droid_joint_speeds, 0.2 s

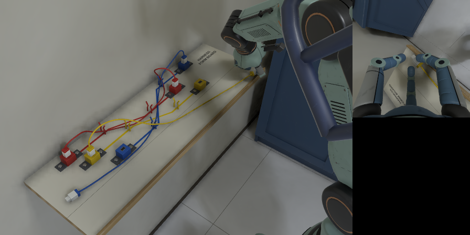R joints 31 10 106 -39 44 -87, 367 -364 32, -5 -59 -81, 7 81 -59, 26, tips 0 -22 146, 18 10 146, -18 10 146. Torso joints 112. Base. Camera 65 558 728, 39 -60 -70, -84 -55 0

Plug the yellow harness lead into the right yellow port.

[-0.04, 0.08, -0.04, -0.04, -0.01, 0.08, 0.79, 0.000, 0.000, 0.000, 0.000, 0.000, 0.000, 0.000, 0.000, 0.000, 0.000, 0.000, 0.000, 0.00]
